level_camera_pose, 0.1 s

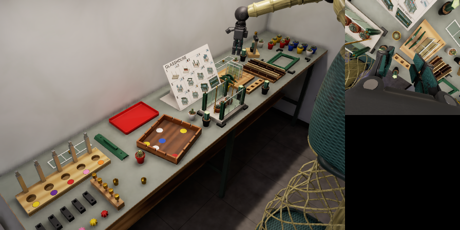R 406 849 1736, 0 100 -1, 34 1 94, 50. Base. Camera 1134, 0 62 79, 100 0 0
R602712684500600499534501594050 B500500500

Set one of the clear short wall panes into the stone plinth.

R603715695500600500549500587050
